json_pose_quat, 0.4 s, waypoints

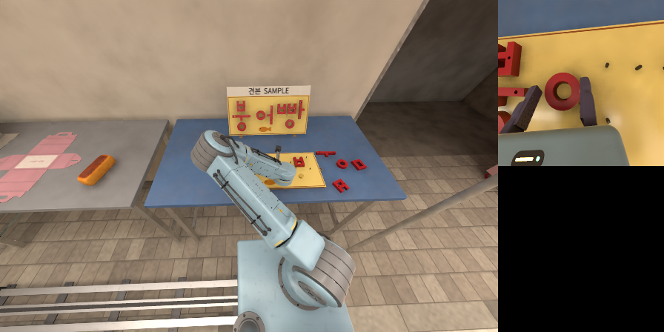R 549 38 844, 76 11 -64, 14 -99 0, 61. Camera 16 180 1515, 62 -3 -78, -6 -100 0
{"arm": {"position": [0.549, 0.038, 0.844], "rotation": [0.030, -0.902, -0.064, -0.425], "gripper": 0.061}}

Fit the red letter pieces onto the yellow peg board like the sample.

{"arm": {"position": [0.572, 0.087, 0.894], "rotation": [0.030, -0.904, -0.066, -0.422], "gripper": 0.042}}
